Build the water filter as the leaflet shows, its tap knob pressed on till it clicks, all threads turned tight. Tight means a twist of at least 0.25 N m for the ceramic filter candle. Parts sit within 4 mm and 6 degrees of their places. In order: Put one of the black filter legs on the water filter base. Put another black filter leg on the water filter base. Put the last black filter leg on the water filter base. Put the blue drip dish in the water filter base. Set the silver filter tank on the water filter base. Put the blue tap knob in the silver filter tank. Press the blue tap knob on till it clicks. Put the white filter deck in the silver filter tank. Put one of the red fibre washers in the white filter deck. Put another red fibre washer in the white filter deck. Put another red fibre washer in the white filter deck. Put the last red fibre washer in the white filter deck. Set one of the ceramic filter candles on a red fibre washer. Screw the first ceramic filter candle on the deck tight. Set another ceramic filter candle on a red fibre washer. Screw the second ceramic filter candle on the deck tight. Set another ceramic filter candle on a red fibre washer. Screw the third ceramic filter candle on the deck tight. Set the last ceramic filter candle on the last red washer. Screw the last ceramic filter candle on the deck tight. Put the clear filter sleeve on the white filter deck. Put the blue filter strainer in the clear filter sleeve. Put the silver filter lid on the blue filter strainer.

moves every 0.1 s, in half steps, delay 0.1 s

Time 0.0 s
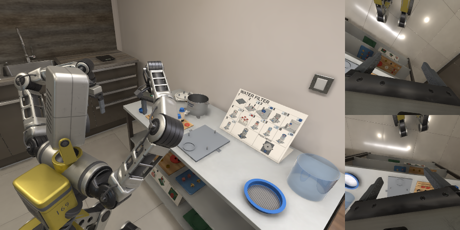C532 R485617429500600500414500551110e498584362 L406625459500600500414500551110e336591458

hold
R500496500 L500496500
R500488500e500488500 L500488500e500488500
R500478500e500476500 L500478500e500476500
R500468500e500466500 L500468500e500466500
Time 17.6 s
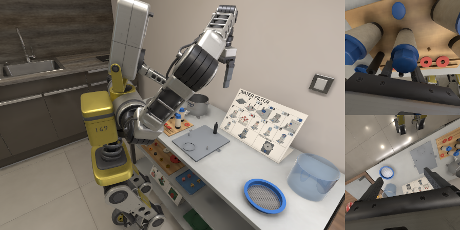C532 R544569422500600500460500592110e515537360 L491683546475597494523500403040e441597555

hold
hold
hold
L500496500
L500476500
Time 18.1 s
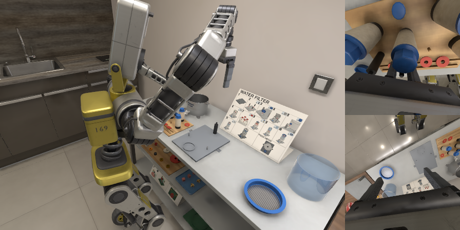C532 R544569422500600500460500592110e515537360 L491683546475597494523500403023e441597555

L500452496
L507432474500496500500
L516422447500490500500
L522436414499482502500
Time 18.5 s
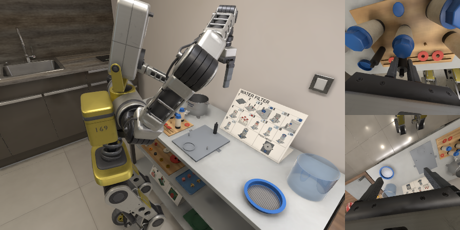C532 R544569422500600500460500592110e515537360 L492674543475597494525500403023e439594556

L529460390499476502500e546476491
L532478380499472502500
L536488378500468500500
L544496380498466499500
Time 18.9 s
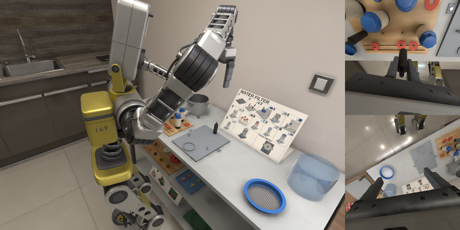C532 R544569422500600500460500592110e515537360 L497664525476597491538501407023e447589554

L554498386498464499500
L567496391498464499500e592490457
L579496398500462500500
L590496408500462500500
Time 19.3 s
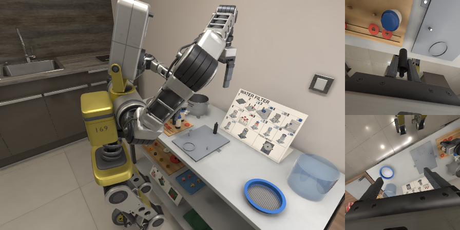C532 R544569422500600500460500592110e515537360 L509663496479596484563500422023e466588547

L597498416498464499500
L604498427499466497500
L611500436501468498500
L612508438501470498500
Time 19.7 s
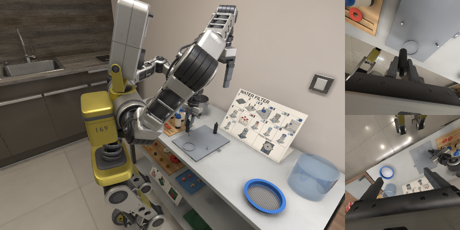C532 R544569422500600500460500592110e515537360 L527662478483596479580501440023e485589532

L609520444499472497500
L589540455499480497500
L562558470501488498500
L532554488501494498500
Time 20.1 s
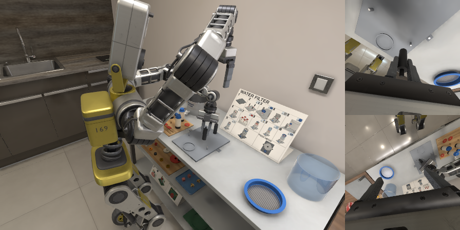C532 R544569422500600500460500592110e515537360 L552666464489596476591501459023e499595514

L512538500
L504518505
hold
hold
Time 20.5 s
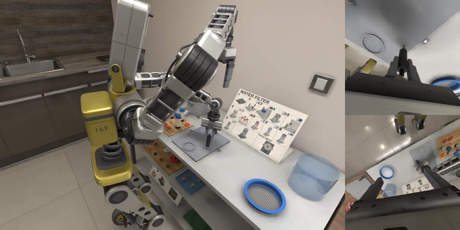C532 R544569422500600500460500592110e515537360 L556675462490596476592500462023e501601508

L499502502
hold
L498504503501498498500
L498506503
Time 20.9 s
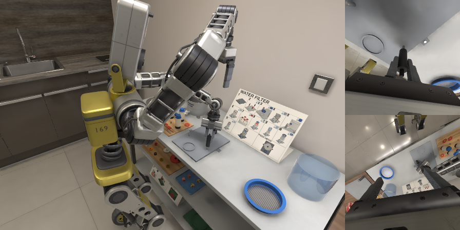C532 R544569422500600500460500592110e515537360 L557675462490597476592500462023e501601508

L499506502
L500510500
L500518500
L500526500
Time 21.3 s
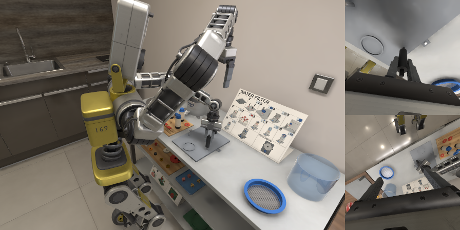C532 R544569422500600500460500592110e515537360 L556677462491597476593500463023e501602509

L500528500
L500526500
L500516500
hold
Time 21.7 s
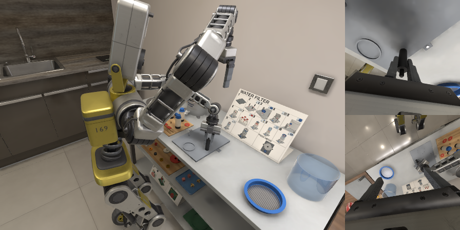C532 R544569422500600500460500592110e515537360 L556682462491597476593500462023e501605508

hold
hold
L500506500500500500517
hold
L500502500
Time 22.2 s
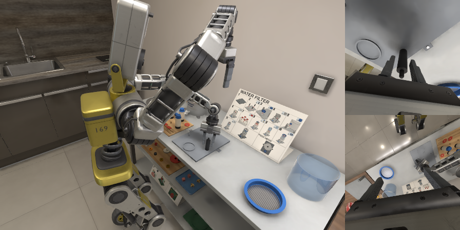C532 R544569422500600500460500592110e515537360 L556683462491597476593500463040e501606507

hold
L500486500
L500462500
L499434502
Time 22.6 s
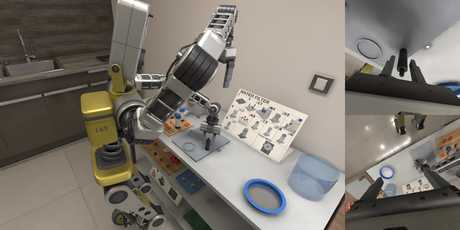C532 R544569422500600500460500592110e515537360 L556681462491597476593500462040e501605508

L497410505
L482406524500502500500
L457422554500508500500
L438448580500514500500
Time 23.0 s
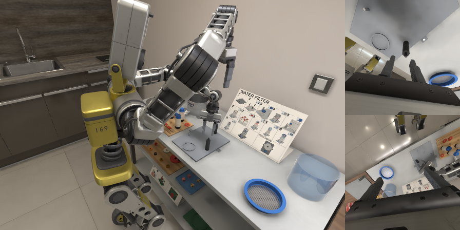C532 R544569421500600500460500592110e515537360 L553662466491597476592499461040e499595514

L427472595500518500500e435470588
L421488601499520502500e426478585
L419498601499520502500
L418502603499522502500
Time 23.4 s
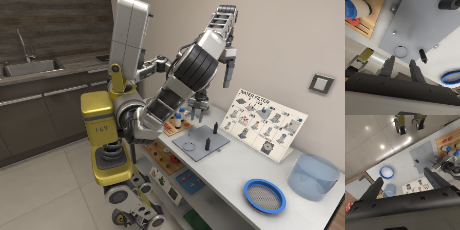C532 R544569422500600500460500592110e515537360 L537656487488597477586499449040e485587533

L420502604501524503500
L420502604502524501500
L421502602502524501500
L421502602502524501500
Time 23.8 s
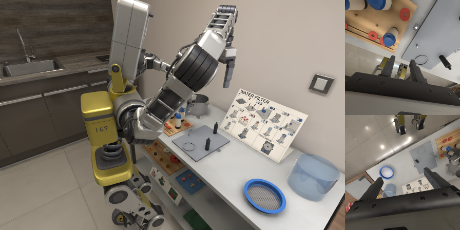C532 R544569422500600500460500592110e515537360 L519657510485597480576499435040e465587547

L421502602501524503500
L421500602499524502500e412506522
L421500602500522500500e409504516
L421502602502520501500
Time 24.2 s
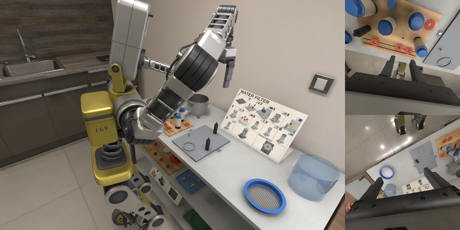C532 R544569422500600500460500592110e515537360 L504657530481597483564499424040e445589554

L421508602502520501500
L426524596502518501500
L434544587502514501500
L452554562502510501500
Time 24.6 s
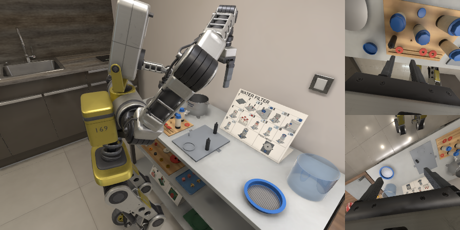C532 R543569422500600500460500592110e515537360 L484660555479597487552499414040e427593556

L477552533
L494538510
L499518502
L500504500500500500500
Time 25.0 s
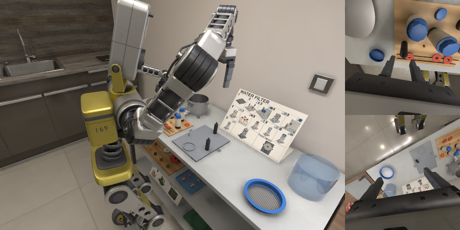C532 R544569422500600500460500592110e515537360 L479670561478597488549500413040e423596555

hold
hold
L502506497500502500500
L502518497499502502500
L501536498
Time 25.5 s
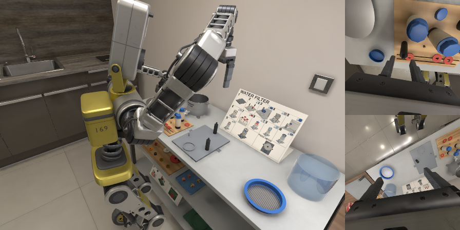C532 R544569422500600500460500592110e515537360 L479670561478597488549500413040e424596556

L503550499
L500552500e516506500
L500542500e514504503
L500522500e508502502
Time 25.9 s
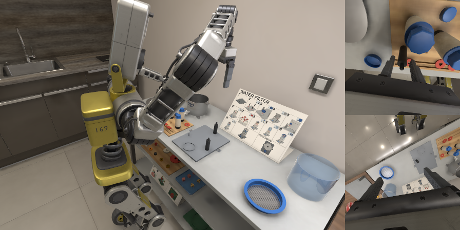C532 R544569422500600500460500592110e515537360 L480680561477596487548500412040e428598556

L500506500e502498501
hold
hold
L500500500500500500460
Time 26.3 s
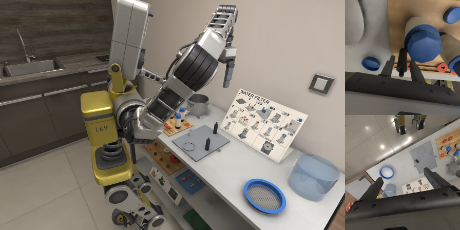C532 R544569422500600500460500592110e515537359 L480683561477597487548500412040e429598556

hold
hold
hold
L500496500
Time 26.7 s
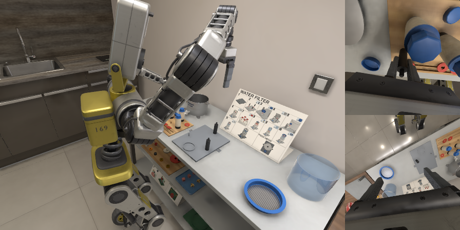C532 R544569422500600500460500592110e515537359 L480683561477597487548500412023e429598556

L500476500
L502450497
L513424484
L525406468500502500500
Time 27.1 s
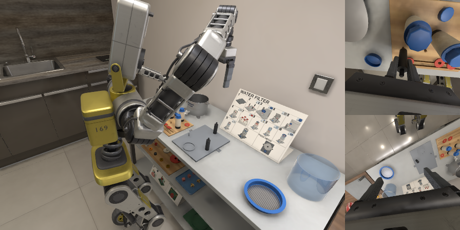C532 R544569422500600500460500592110e515537359 L480676560477597487548500412023e427597556

L541408447
L556422428499504502500
L565436415499504502500e563468498
L570450411500504500500e575466493
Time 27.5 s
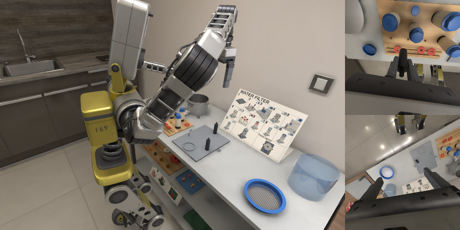C532 R543569422500600500460500592110e515537359 L489658549477597488546500411023e430592556

L573462405500504500500e585470487
L575474402500506500500e593476481
L577492403e597484474
L577506403498504499500e599492466
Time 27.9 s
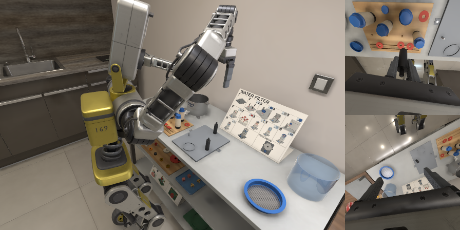C532 R544569422500600500460500592110e515537360 L507649526476597490542501409023e449585553

L577520403498504499500e599498457
L574534404498504499500
L570550411498504499500
L564564421501504498500
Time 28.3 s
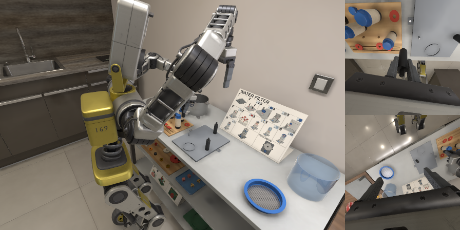C532 R544569422500600500460500592110e515537360 L523655504475596490540500408023e471585543

L542578448
L521582475
L508566493
L502540501
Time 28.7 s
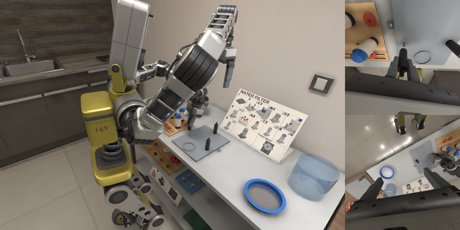C532 R544569422500600500460500592110e515537360 L531669494475596491538501408023e485594534

L501518503
hold
hold
hold
L499504502498500499500
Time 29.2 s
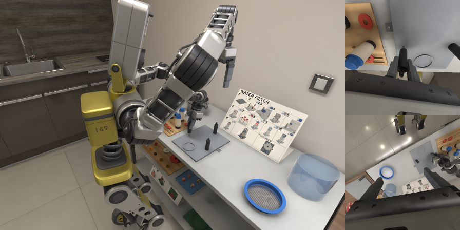C532 R544569422500600500460500592110e515537360 L531675494476597491538500408023e486597533

L499506502
L497508501
L499508502
L499516502
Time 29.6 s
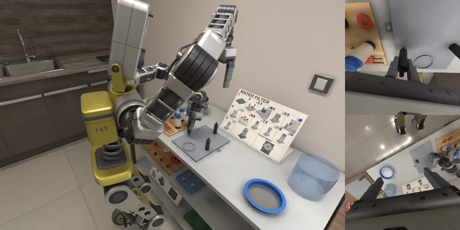C532 R544569422500600500460500592110e515537360 L531676494476597490538500408023e485598533

L500526500
L500530500
L500528500
L500516500
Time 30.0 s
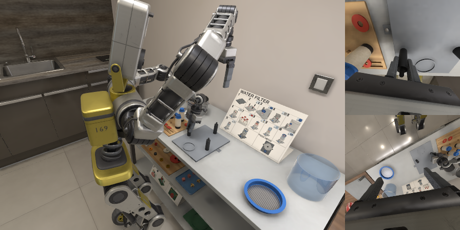C532 R544569422500600500460500592110e515537360 L531681494476597490538500408023e486600533

hold
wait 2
L500506500500500500540
L500506500500500500540
L498506499500500500540
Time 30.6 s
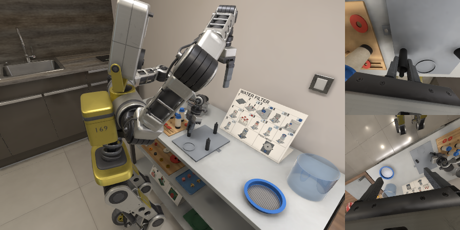C532 R543569422500600500460500592110e515537360 L531682494476597490538500408028e486601532

L500500500500500500525
hold
hold
L500486500
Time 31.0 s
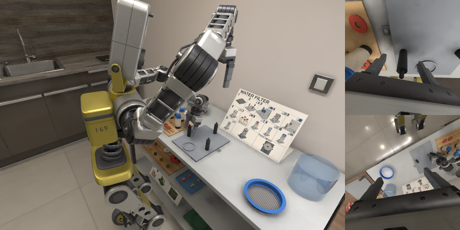C532 R544569422500600500460500592110e515537360 L531683494476596490538500408084e486602532

L500464500
L500436500
L500412500
L486412513
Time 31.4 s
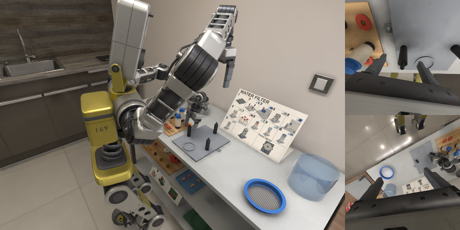C532 R544569422500600500460500592110e515537360 L531675494476597490538500408084e485598533

L462430536e455456537
L438458559500498500500e430466553
L419484576e409486562
L411500586500496500500e399498558
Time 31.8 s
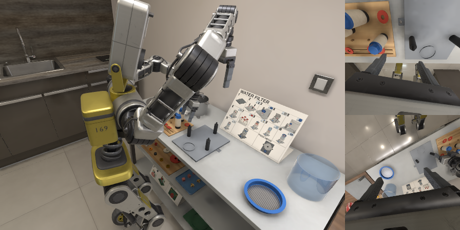C532 R544569422500600500460500592110e515537360 L523660502477597490539500408084e475588541

L410506588e395502549
L409506587499496502500
L409506587
L409506587502496501500
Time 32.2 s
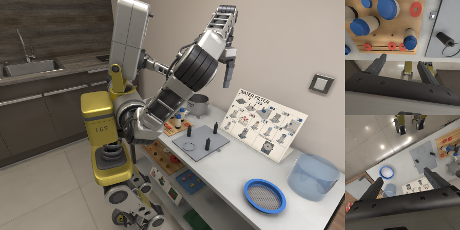C532 R544569422500600500460500592110e515537360 L503661521477597489541499409084e451589553

L409508587502496501500
L409506587499496502500
L410506588499496502500
L410508588502496501500
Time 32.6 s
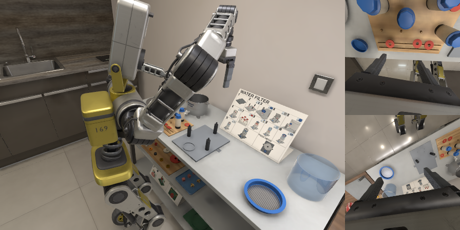C532 R544569422500600500460500592110e515537360 L483662540477597488544499410084e425594556

L410510588502496501500
L411516586
L412528584502498501500
L422546575502496501500
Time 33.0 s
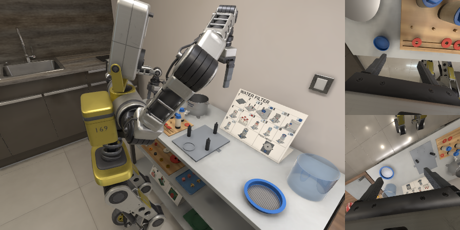C532 R544569422500600500460500592110e515537360 L463664560478597487546499411084e406599551

L436568563
L455574544
L478562522
L494540506
